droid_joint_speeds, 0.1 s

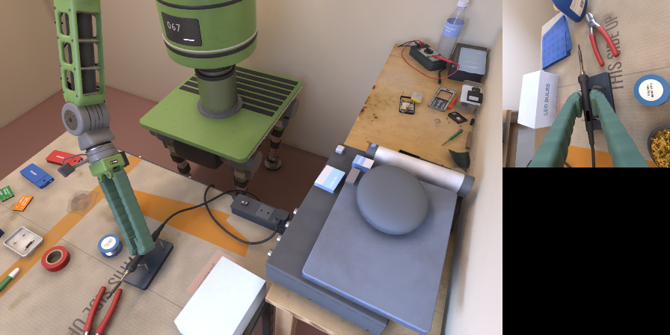R joints -9 78 76 102 31 95, 801 274 74, 38 57 -73, 11 -81 -58, 15. Torso joints 43. Camera 1035 729 783, -59 -35 -73, -47 88 -4

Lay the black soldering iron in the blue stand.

[0.00, 0.09, -0.07, 0.02, 0.00, -0.03, 1.00, 0.000]
